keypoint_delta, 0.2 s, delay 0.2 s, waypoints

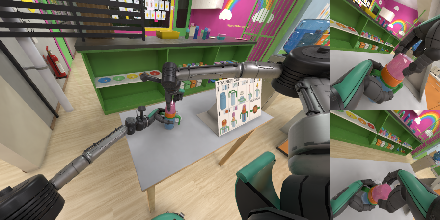R 50 339 438, 5 100 -2, 31 1 95, 41, tips 14 17 124, 24 73 125, 5 73 125, -10 42 56, -22 41 51. L 60 423 438, 96 28 1, 1 1 -100, 50, tips 14 -11 124, 21 -75 125, 4 -77 125, -12 -78 122, -28 -73 109. Base. Head -27 33. Camera 489, 4 65 76, 100 -6 0

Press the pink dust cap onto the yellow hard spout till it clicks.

R501503499498500496502499506t500497500i500504500m500504500r500500500l501499500 L500500501500500493501501504t500503500i500498500m500496500r500497500l500496500 B500500500 E500500
